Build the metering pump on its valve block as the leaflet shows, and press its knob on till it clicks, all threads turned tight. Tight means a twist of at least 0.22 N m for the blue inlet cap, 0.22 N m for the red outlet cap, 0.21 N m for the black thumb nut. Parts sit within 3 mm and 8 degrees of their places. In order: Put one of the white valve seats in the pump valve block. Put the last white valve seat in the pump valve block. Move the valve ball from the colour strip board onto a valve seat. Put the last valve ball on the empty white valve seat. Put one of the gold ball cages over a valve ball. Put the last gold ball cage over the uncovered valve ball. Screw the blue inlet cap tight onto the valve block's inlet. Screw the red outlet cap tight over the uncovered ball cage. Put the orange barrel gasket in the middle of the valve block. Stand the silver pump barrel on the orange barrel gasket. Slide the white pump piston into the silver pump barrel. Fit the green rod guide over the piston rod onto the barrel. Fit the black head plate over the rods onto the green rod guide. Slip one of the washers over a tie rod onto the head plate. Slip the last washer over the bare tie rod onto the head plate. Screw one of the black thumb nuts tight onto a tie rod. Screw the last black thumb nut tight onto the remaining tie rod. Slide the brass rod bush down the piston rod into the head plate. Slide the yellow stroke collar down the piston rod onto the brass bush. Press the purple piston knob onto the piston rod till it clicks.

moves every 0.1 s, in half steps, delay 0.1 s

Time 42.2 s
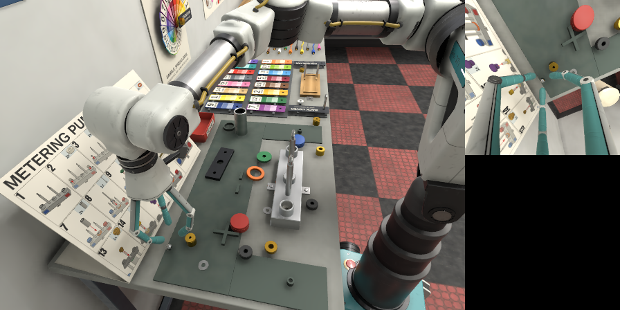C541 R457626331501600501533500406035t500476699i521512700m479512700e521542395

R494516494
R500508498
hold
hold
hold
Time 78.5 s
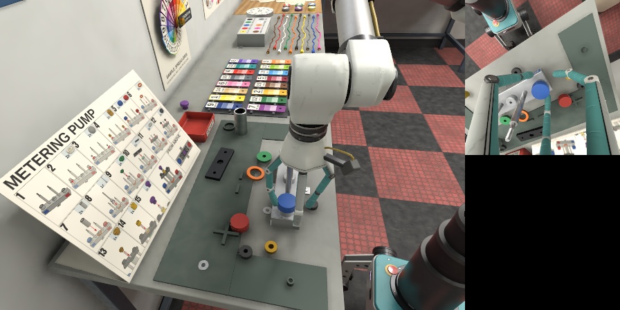C541 R527621343499600500405499469061t500471699i528516700m467535701e564521423

R419498540
R409500478i492501499m500498500
R426500432i483502498
R490500408i482499498m499502501
R550496411i496500500m499501500e489492448
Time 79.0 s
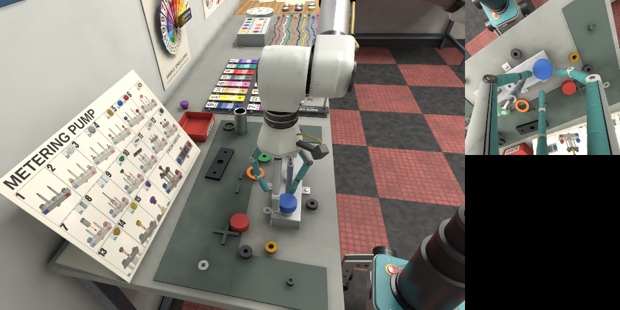C541 R516621349501600500405501469054t500465700i530516699m472515699e563524424

R585496450t500515499i501502501e508476500
R590498510t500514499m500501500e523468543
R560500569t500503500e532478581
R518502598t500499500m504491499e530496587
R464500581t500497500m508482499e513514554
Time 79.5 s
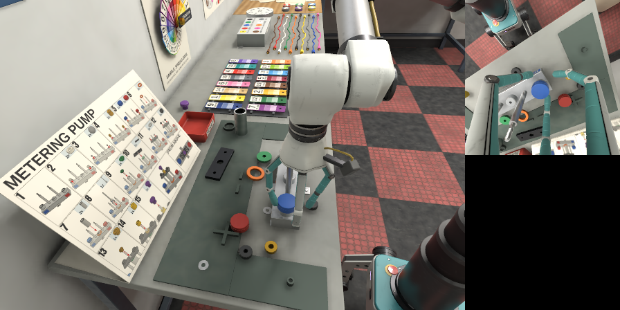C541 R527621343499600500405499469061t500470700i528516700m467535700e564520423

R419498540m505490499e492522502
R409500478i492501499m500497500
R428500432i483501498m498500500
R492500408i483500497
R550496411i497500500
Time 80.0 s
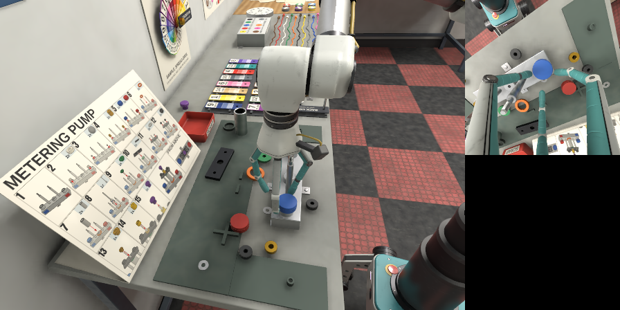C541 R516622349501600500405501469054t500465700i530516700m473515699e563524423

R585496452t500515498i501502500e508478502
R590500512t500513498i503500501e523468543
R558500571t500502500
R518500598t500499500m504491499
R464500581t500497501m508482499
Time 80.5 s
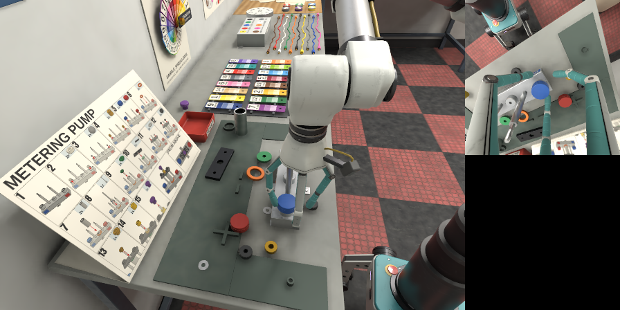C541 R527621345499600500405500469060t500469699i528516699m466531700e566520427

R419498540m504490499
R409500478m499497500e473530451
R428500432i484502499e468518417
R492500408i482499498m499502500
R550496411i496500499
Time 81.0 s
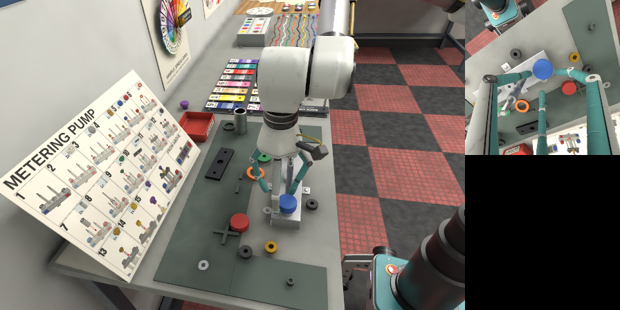C541 R516622349501600500405501469055t500465700i531516700m472515699e563524423

R585496450t500515498i500502500
R588498512t500513498
R558500571t500503499e530482581
R518500598t500499500i501500500m504491499e532490587
R464500581m507482499
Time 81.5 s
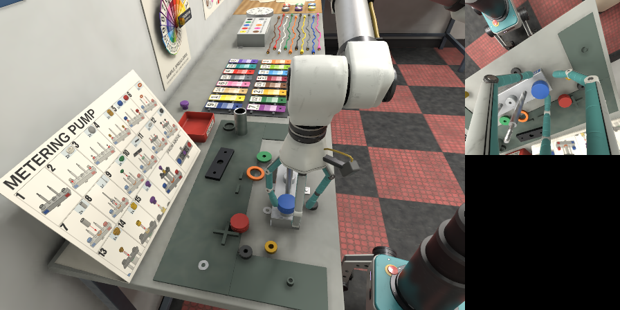C541 R527622345499600500405500469059t500470699i528517699m466531700e565520427

R419498540m504490499
R410500480m499497500
R428500434i484501499m498500500
R492500408i484499498e476506423
R550496409i497500500e491488448
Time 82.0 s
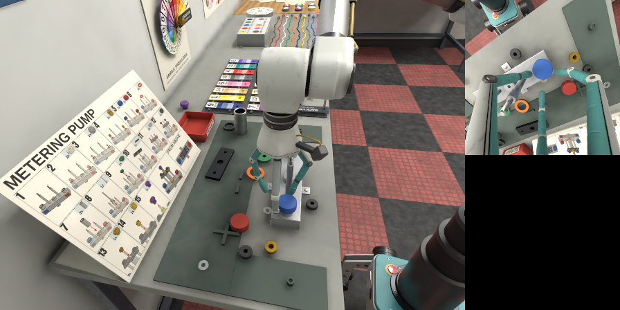C541 R516622349501600500405501469055t500466700i530516699m472515699e563524424

R585496448t500515499e508472494
R590500510t500514499i502501501
R560500571t500502500
R518500600t500499500i501500500m503491500
R464500583t500497500m507482499
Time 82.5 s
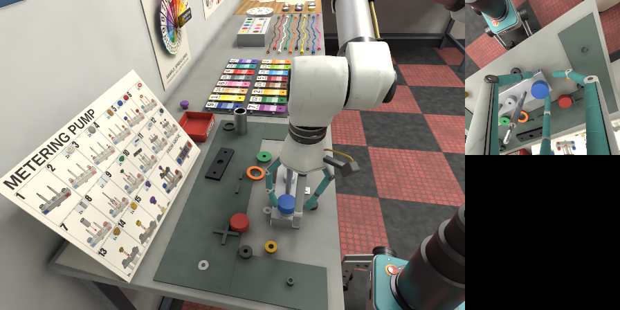C541 R527622345499600500405499469060t500470699i528517700m466532700e566520426

R419500540m505489499e492524502
R410500480m500497500
R428500434i484501499
R492500408i482499498m499502500
R550498409i496501500e489492446
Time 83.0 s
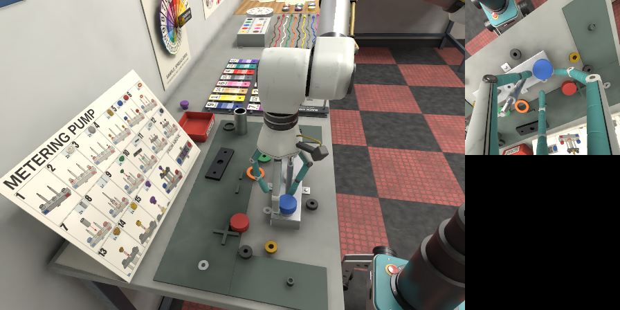C541 R516622349501600500405501469054t500465700i531516700m472515699e563524423

R587496444t500513499i500502500e508474496
R590498506t500514498
R558500569t500503499
R518500598t500499500m505490499
R464500585500502498500m503480500
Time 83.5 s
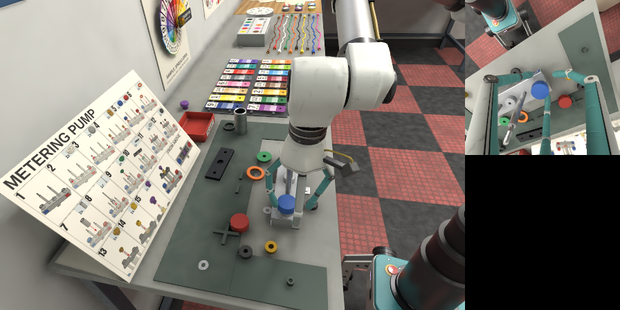C541 R527622342499600500405499468059t500470699i528516699m472536699e564520422

R429498546m505486499e496522512
R444498493m499496500e485514472
R483498456502496502500i483506499m498500500
R507498454502470502500i477511499
R517498468502438500500i484503498m499502500
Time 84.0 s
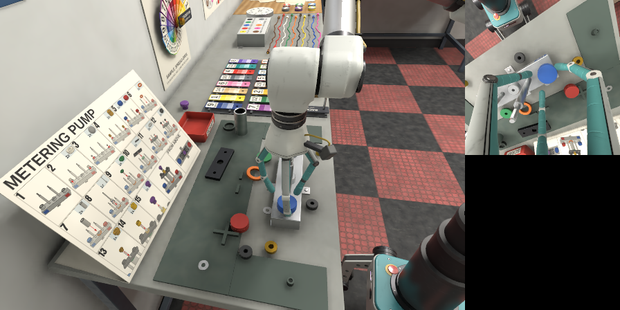C541 R520622350500600499405500468056t500468699i537515700m473515699e565522426

R510498486500410500500i496501500e494522504
R504498496500402500500i503500500e494522506
R500498498500426500500i505499501
hold
R502500498500486500500
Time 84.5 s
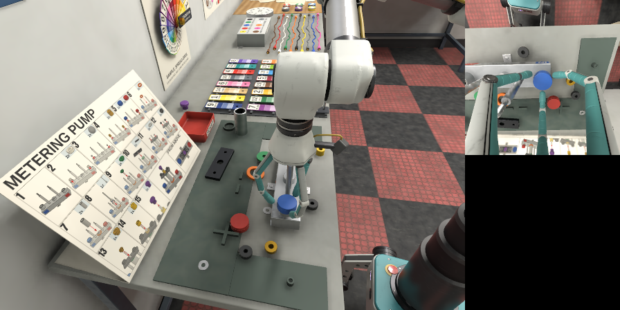C541 R522622346500600500437500422052t500468699i527517699m472516699e563526425

Ri501500500
hold
hold
R502498496500502500500t500505500i496497500m504498500
R500498496500504500500
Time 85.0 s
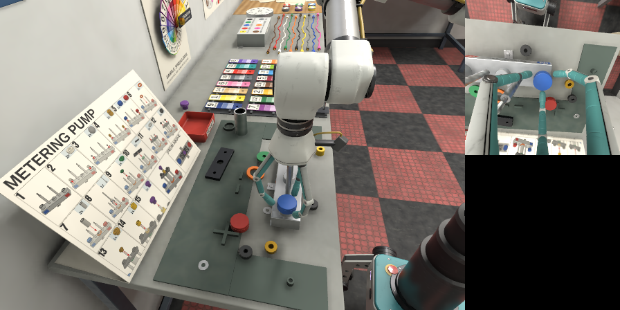C541 R522622346500600500440500420052t500468699i528517699m472516699e563526425

R500498496500508500500t500505500
R500498498500512500500t500505500i496498500m503498500
R502498498500518500500t500505500i496498500m503498500
R502498498500524500500t500499500i496498500m503498500
R502498498500536500500t500501500i499500500m500499500
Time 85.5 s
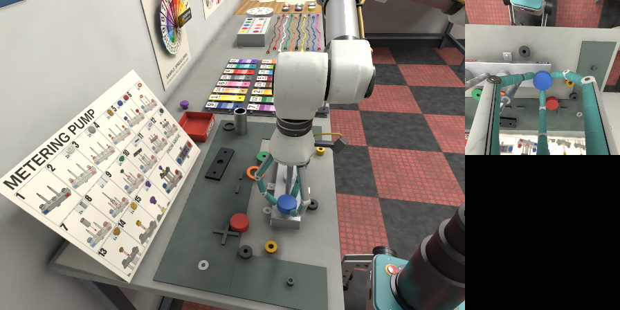C541 R522622346500600499432500426040t500474700i523513700m477514699e563525425

R502498496502546500500t500507498i492496498m506495498e502490494
R502498498502554500500t500514496i485492495m514491495
R502498498500558500500t500517495i479489493m519488494
R500498498500560500500t500515496i479491493m518486494e504484494
R500496496500560502500i477493493m516485494
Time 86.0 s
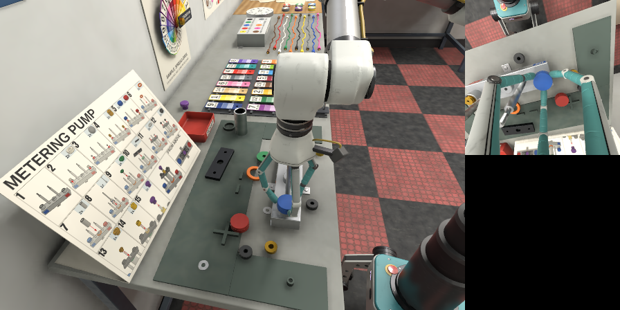C541 R522622346500600500413500451037t500476699i524509699m480516699e563524424

R502496496500560500500i476496493m513483494
R502496496500556500500i475498493m512483495
R502496496500546500500i475499493m512482495
R502498498500500500500m511481494
Ri474500493m511480494
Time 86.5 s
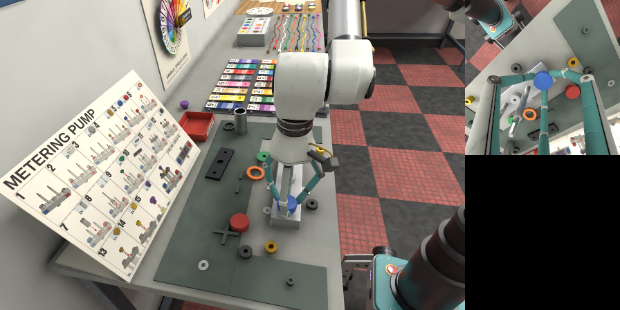C541 R522622346500600500401500487037t500476699i524508699m481517699e564521423

hold
R500498500i475500493m514479493
hold
Rt500513496i478497494m515483494
Rt500506499i489499498m506491498
R500496500t500499500i500500501m499500500
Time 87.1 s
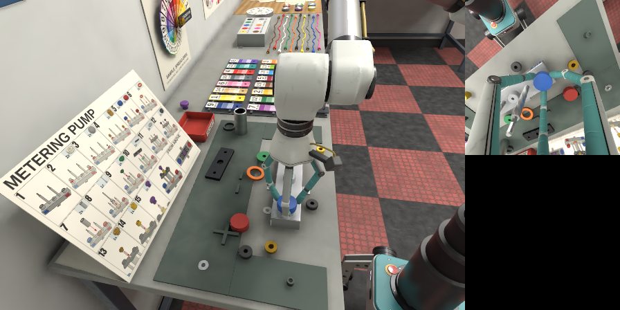C541 R522622346500600500403500477037t500476699i523510699m479516699e564522423

Ri501501500m499500500
Rt500499500m498500500
R498482498500496500500t500498500i500502499m498501500
R492458496500488500500t500497500i501503500m497502500
R468448493500480500500t500493500i503505500m495501500e500490486
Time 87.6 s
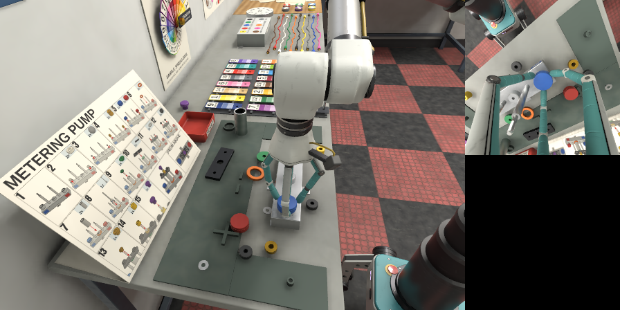C541 R522621347500600500403500477043t500473699i526511699m477517699e564521424

R434460490502472500500m496500500e487508466
R404490484502466500500i502503500m497499500e475534449
R386514483502464500500e466554435
R396536485500466502500i500501500
R418550488500470502500
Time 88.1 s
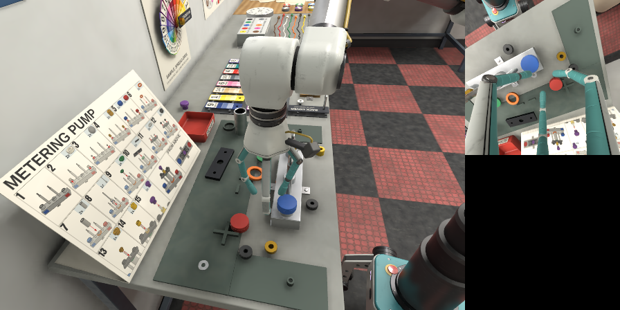C541 R508616345501600500409501459053t500467699i529516700m472517699e561524417

R446554493500478502500
R468550499500486502500
R482536500
R492522502
R498512500
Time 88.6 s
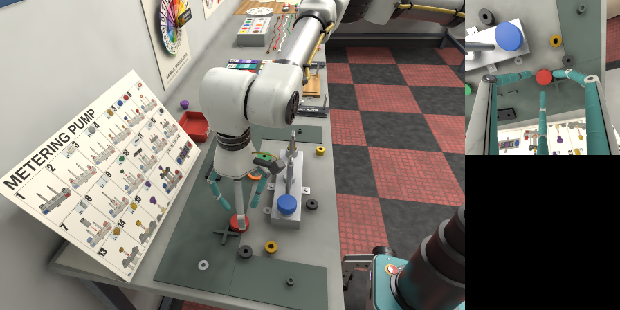C541 R496627344500600500416500446053t500467699i529516700m472517699e557536410

R500504500
hold
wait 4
R502498500
hold
hold
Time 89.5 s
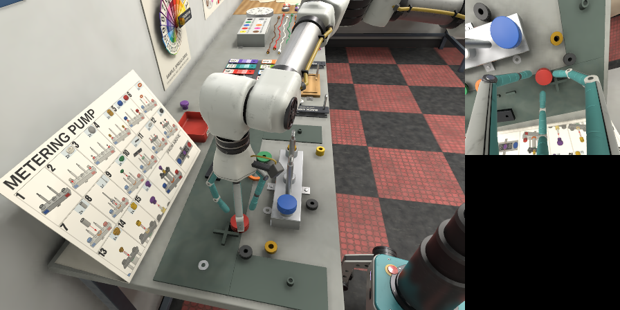C541 R495628344500600500416500446053t500467699i529516700m472517699e557536410

hold
R502500498
R502518496
R504534494e494518488
R504540494
R502530494
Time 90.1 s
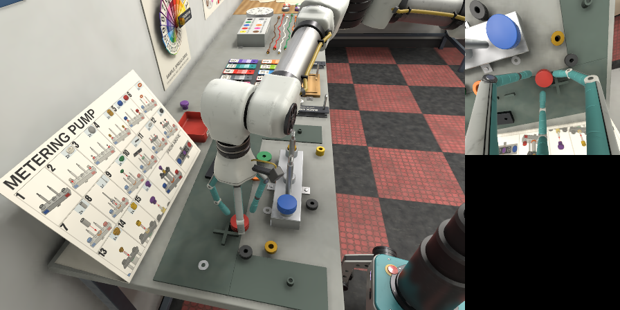C541 R495631344500600500416500446053t500467699i529516700m472517699e557537410

hold
R502506498
hold
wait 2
Rt500504500i495498500m504497500
hold
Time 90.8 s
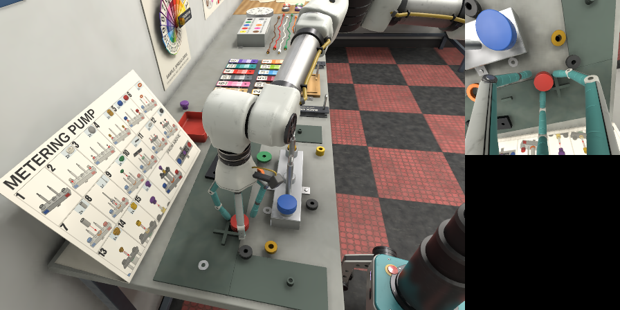C541 R496634344500600500416500446053t500467699i529516700m472517699e557539409

Rt500504500m504497500
Rt500504500i496497500m504497500
Rt500504500i496497500m504498500
Rt500504500i499500500m500501500
Rt500504501i500501500m500501500
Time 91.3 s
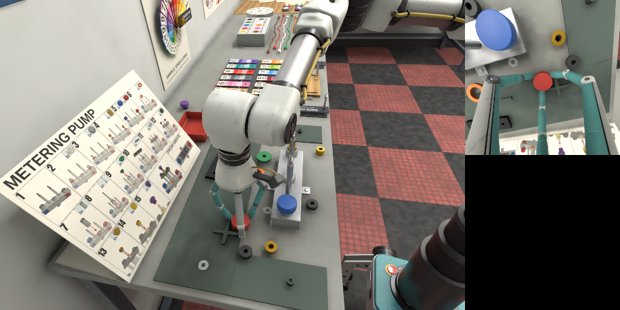C541 R496634344500600500416500446041t500475699i524513700m476514700e557539409

Rt500501500i497499499m503499499
Rt500504499i491495498m509495498
Rt500508497i486492496m514492496
Rt500510497i484491496m515492496
Ri485492495
hold
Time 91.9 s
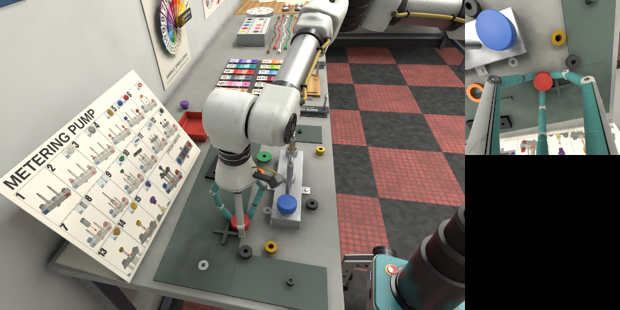C541 R496634344500600500416500446038t500476699i523512700m477513699e557539409

hold
R502478508502506500500
R503460522502512500500
R501444552500520500500
R504442584500526500500e520460566
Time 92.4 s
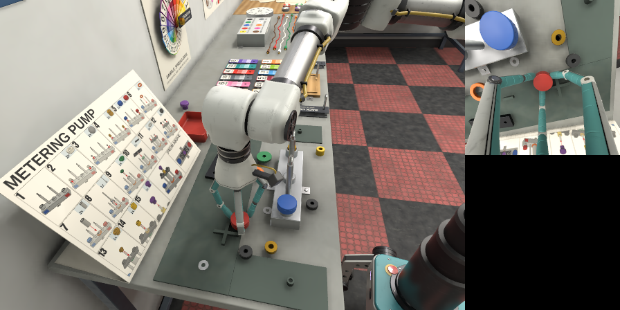C541 R495632345500600500415500448037t500477699i522512699m477513699e557537410

R503444612500532500500e528458585
R503446626500536500500e532460591
R507446632500536500500e538462593
R515446630500536500500e542466593
R541444617500536500500e554454595
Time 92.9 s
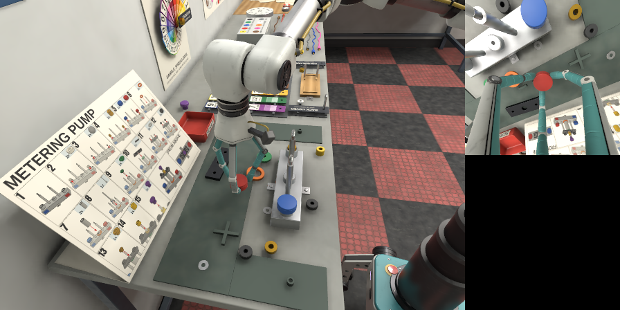C541 R496621366500600500405500468037t500477699i522512699m477513699e563529427

R570442598500538498500
R602442574500538498500
R619444553502538498500
R625448541502536498500
R625450535502534498500e584448568
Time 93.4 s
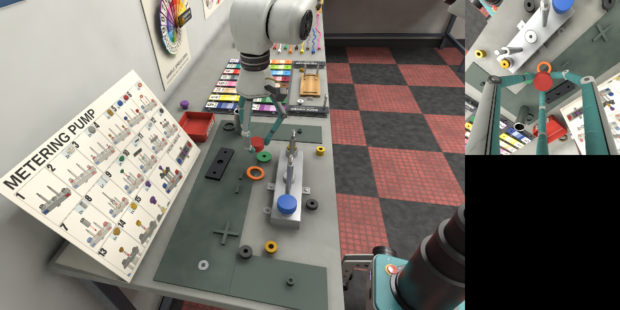C541 R513609388499600500400499497037t500477699i522512699m477513699e580516451

R611454531500532498500
R593464526500526498500
R560488515500518498500
R532510505
R510520500
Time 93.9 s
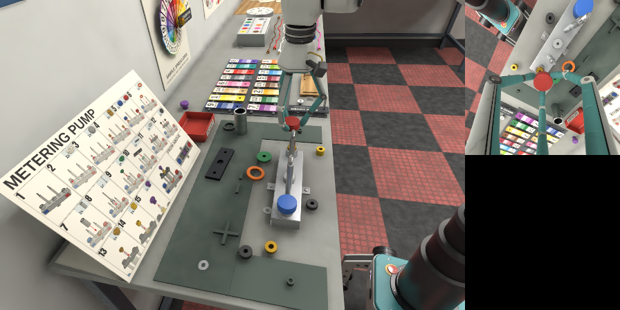C541 R531602394499600500401499515037t500477699i522512699m477513699e592509459

R502516498
R500510498
hold
hold
hold
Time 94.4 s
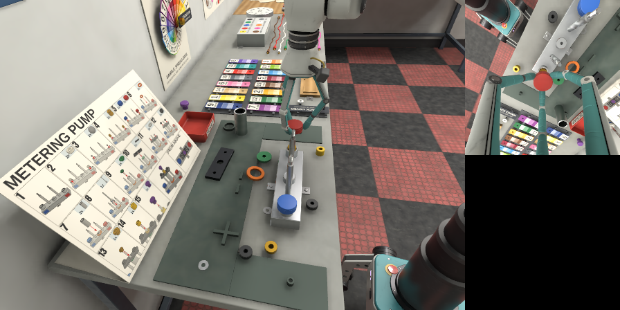C541 R533605394500600500401500517037t500477699i522512699m477513699e592511460

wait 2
R502520498
R500544498
R500562498e486526504
R500564498
R502556498
